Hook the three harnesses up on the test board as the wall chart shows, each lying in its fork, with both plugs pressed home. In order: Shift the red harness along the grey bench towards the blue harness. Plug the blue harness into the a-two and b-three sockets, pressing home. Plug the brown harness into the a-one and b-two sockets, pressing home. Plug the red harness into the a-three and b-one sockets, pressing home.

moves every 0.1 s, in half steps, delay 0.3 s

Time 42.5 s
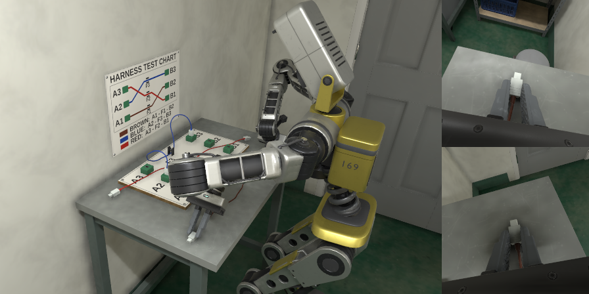C528 R571682589535570562587501450017e572606614 L489682450466571438412500548017e487612423

R472444514 L479444519e501466504
R460432523e521438495 L468432526e500444512
R451426532e520426489 L459426533e503430521
R442428538500498500500e523440491 L454428538e502434527
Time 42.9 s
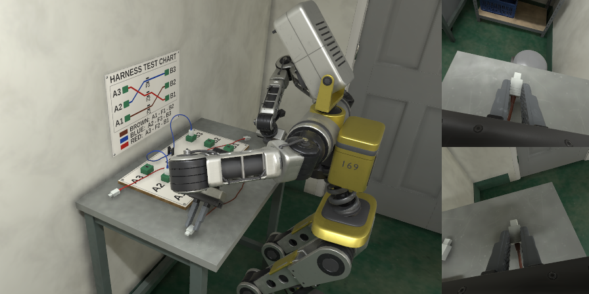C528 R568677590535571561587500450017e574602614 L488677452466571438412500548017e488610422

R439434546 L452434544e501442535
R436442554502496500500 L450442554500498500500e500446546
R435450558 L449452560e499454554
R442462555 L456464558e500460559
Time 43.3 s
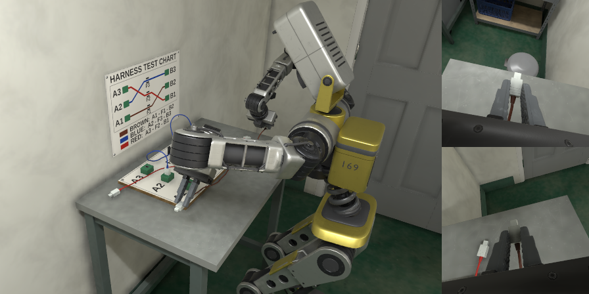C528 R556659598535571561587500450017e579589613 L478659460466571438412500548017e488597426

R451472550500498500500 L464472554e502466555
R465484537500496500500 L474482541e500482540
R479492523 L482490528
R488496511 L492496513
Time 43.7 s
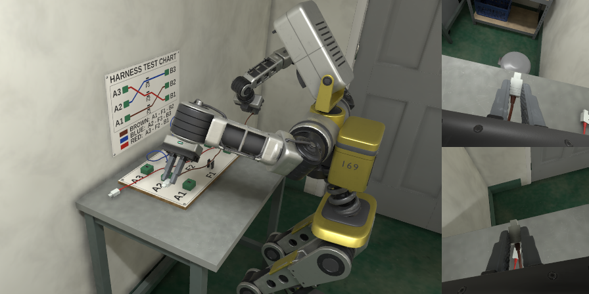C528 R543649610534571562587500452017e582585612 L468649473467571438412500547017e488586438

hold
R500500500
hold
hold
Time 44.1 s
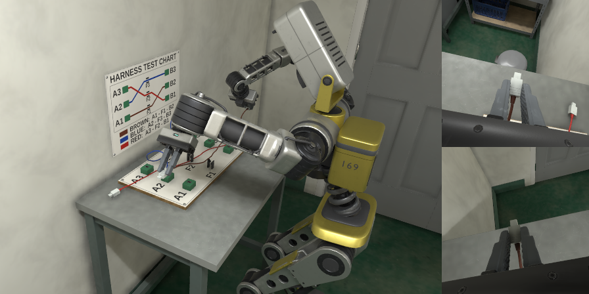C528 R539647615533571562588500453017e581584612 L465647478467571438412500547017e488584445

hold
hold
hold
hold
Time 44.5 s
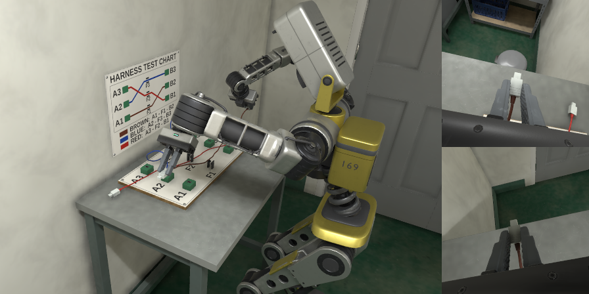C528 R539647615533571562588500453017e581584612 L465647478467571438412500547017e488584445

hold
hold
hold
hold
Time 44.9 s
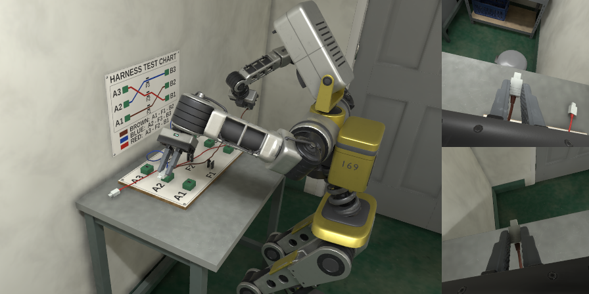C528 R539647615533571562588500453017e581584612 L465647478467571438412500547017e488584445

hold
R500508502 L500508502
R499518506 L499518506
R501526508 L501526510
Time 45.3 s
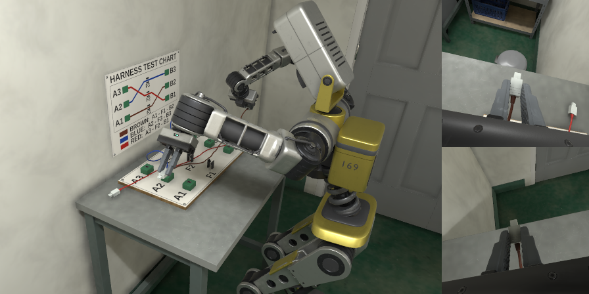C528 R539647615533571562588500453017e581584612 L465647478467571438412500547017e488584445

R505528511 L505528511
R508528513 L506528513
R508528515 L506526513
R506526513 L506526513
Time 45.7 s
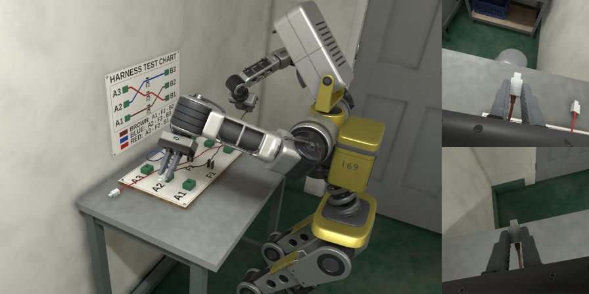C528 R539651616533571562588500453017e581586613 L465652480467571438412500547017e487585446

R505524509 L505524511
R503516505 L503516505
hold
hold
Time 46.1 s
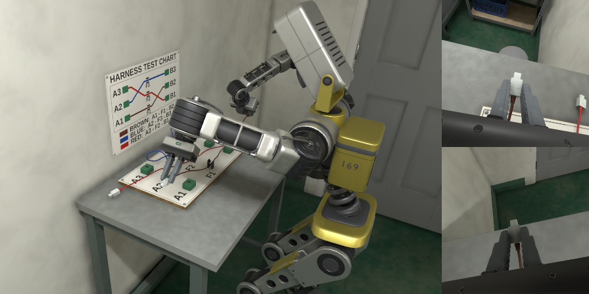C528 R540657619533571562588500453017e581589614 L467658482467571438412500547017e486588450

hold
R479502475489500507500 L497502495511500493500
R459506450478500513500 L497506494522500487500
R453506447474500515500 L502508502528500486500e505500450
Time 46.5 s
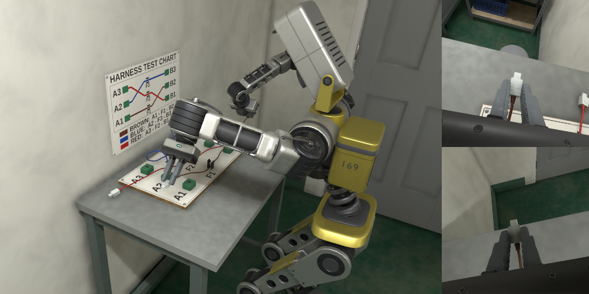C528 R541659619533571562588500453017e582590615 L467659483467571438412500547017e485590451

R457508458470500516500 L508510517530500484500e505500460
R461510464467500518500 L513508526533500482500
R460510466467500518500e507506505 L515508526533500482500
R460508466467500518500 L515508526532500484500
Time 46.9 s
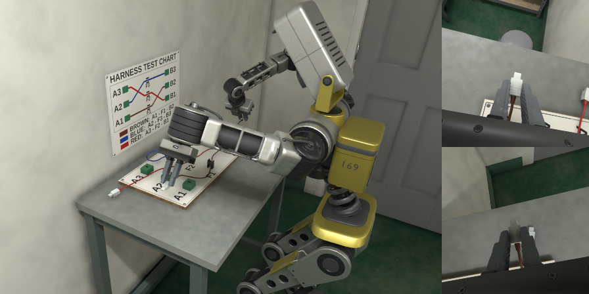C528 R532660610526583550588500453017e579591614 L467660483474583451412500547017e486590443

R462506466469500518500 L515508526530500484500
R466508471469500518500 L515506526531498482500
R465506473467500518500 L515506524533500482500
R465504477467500518500 L513506524533500482500
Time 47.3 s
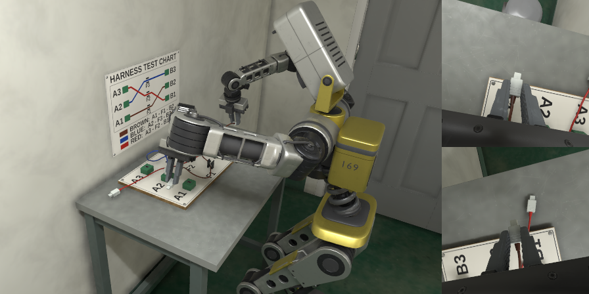C528 R524662603514595528588500453017e580593615 L470662489485595473412500547017e487592435

R467504479469500518500 L513506524533500482500
R468504483469500518500 L513504524532500484500
R470504486468500516500 L515504524530500484500
R472504486468500516500 L513502524531500482500
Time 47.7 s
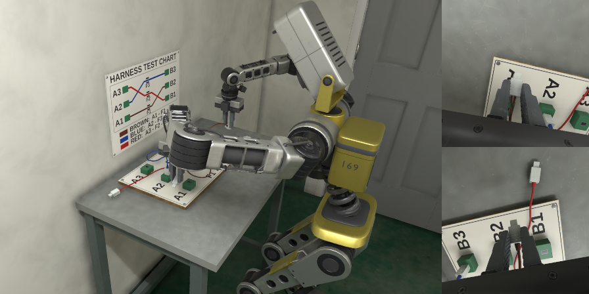C528 R516663597501600504588501453017e583597617 L473663494499600496412501547017e488597427

R472504486469500518500e513520508 L511502524533500482500e510520473
R470502486469500518500 L513502522532500484500e512518471
R470500486467500518500 L513500522532500484500e512520473
R472502486467500518500 L513502524531500482500
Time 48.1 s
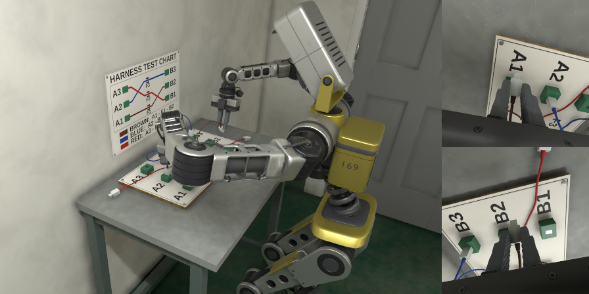C528 R509664593489597480588500453017e586603620 L476664499512597520412501547017e489602420

R473504488469500518500 L511504522531500482500
R476508487469500518500 L513508522533498482500
R478512485470500516500 L511510522532498484500
R484514488474500515500 L508514515526500487500
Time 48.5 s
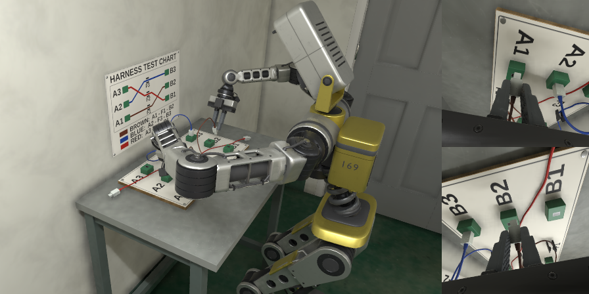C528 R503664590476587457588501453017e588609621 L479664505524587542412501548017e492607415

R489514490480500511500 L507514511519500491500
R495508493489502507500 L503508506511500493500
hold
R500500500
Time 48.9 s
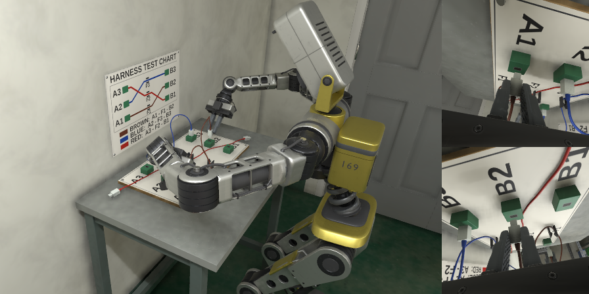C528 R499667588468574441588501453017e589617621 L481667508532574559412501547017e493613411

hold
hold
hold
hold
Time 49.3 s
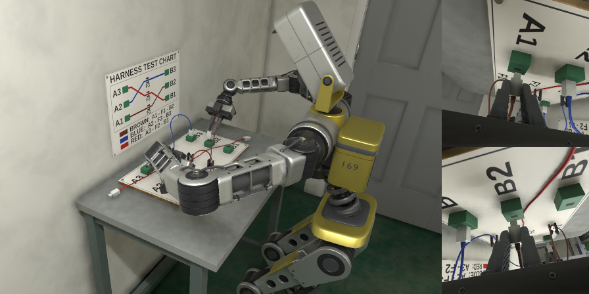C528 R498668587465570438588501452017e589620621 L482668509535570562412501547017e493615411

hold
hold
hold
hold
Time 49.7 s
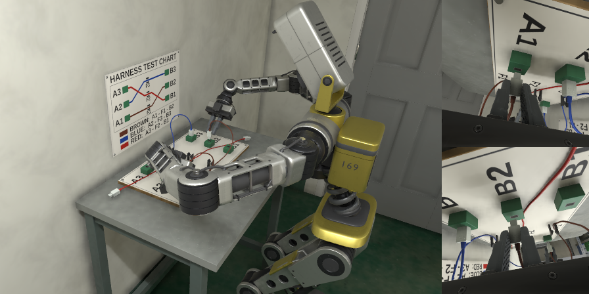C528 R498668587465570438588501452017e589620621 L482668509535570562412501547017e493614411

hold
R501504496 L502504500
R501506494 L504506501
R501508494 L502508500
R500510498 L500510500
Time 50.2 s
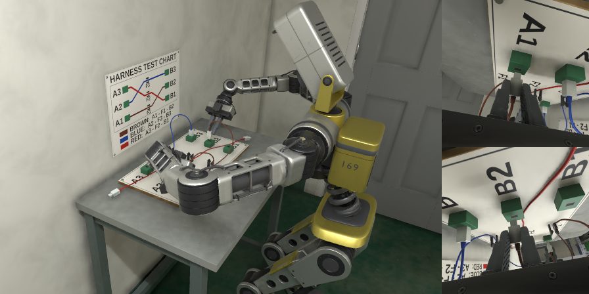C528 R498668587465571438588501452017e589620621 L482668509535570562412501547017e493614411

R500512500 L500512500
R502512500 L500512500
R502512498 L500512500
R500514498 L502514498
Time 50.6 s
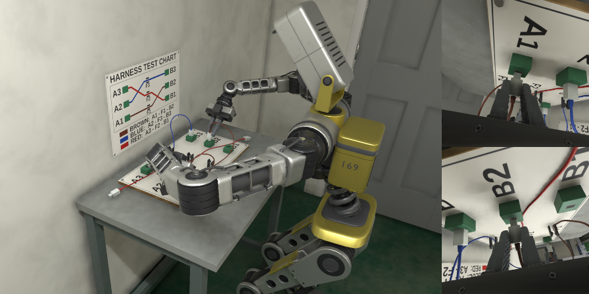C528 R498669586465570438588501452017e589620621 L482669509535570562412501548017e493615411

R500514498500498498500 L502512498
hold
hold
R500516498 L502516500
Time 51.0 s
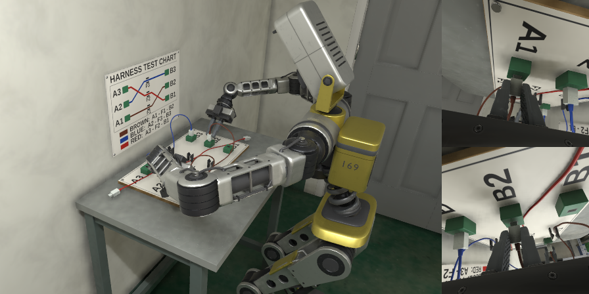C528 R498671586464570438587502452017e589621621 L482671509534570563412501547017e493616411

R500522498e494498499 L502522500
R500528498e494500499 L502526498e499502508
R500530498e496508497 L502528498
hold
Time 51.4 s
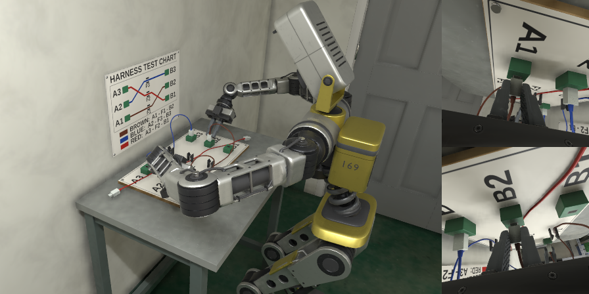C528 R498671586465570438588502452017e589622621 L482671509534570563412501547017e493616411

hold
R500514498 L502514500
R500506498 L500506500
R500502498 L500502500
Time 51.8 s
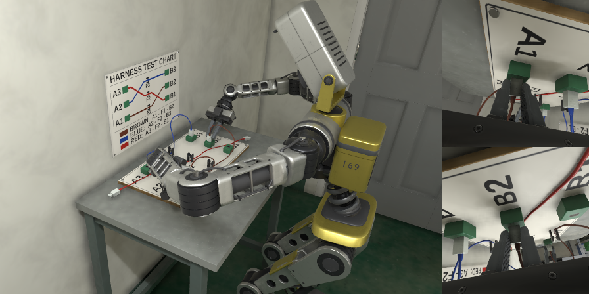C528 R498672586464569437588502452017e589621621 L482672509534569563412500547017e493616411

R498498498 L500498500
hold
hold
R500498500500500500516 L500500500500500500516
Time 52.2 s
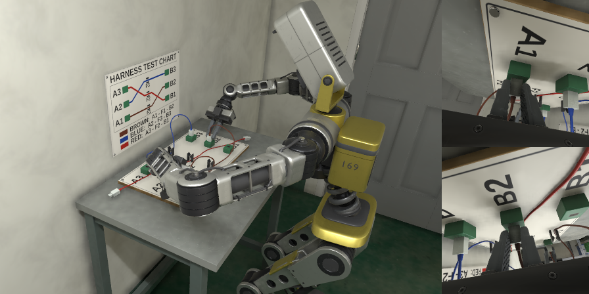C528 R498672586465570438588501452017e589621621 L482672509534570563412501547017e493616412

R500498500500500500519 L498498498500500500519
R507488511 L494486487
R515474526 L485472476
R523456541 L479456461
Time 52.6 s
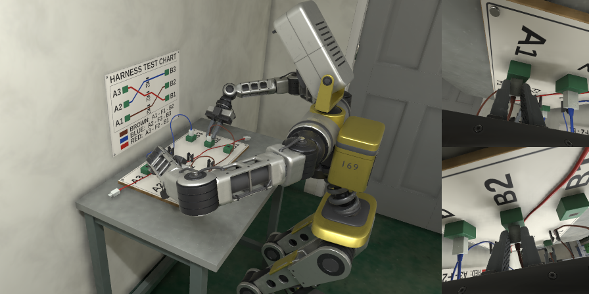C528 R498672586466571438588501452028e588621621 L482672509534570562412501547021e493616412

R526446548 L474448452
R518464531 L482466467
L495490489
R500500502498500500500 L500500500
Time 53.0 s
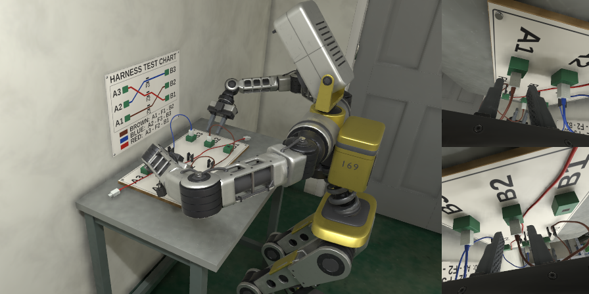C528 R500668590466571438588501452036e592619622 L480668505534570562412501547036e496614408

hold
hold
R510506503512502489500 L482504501489502509500
R521508507525506481500e504470503 L464508501477504517500
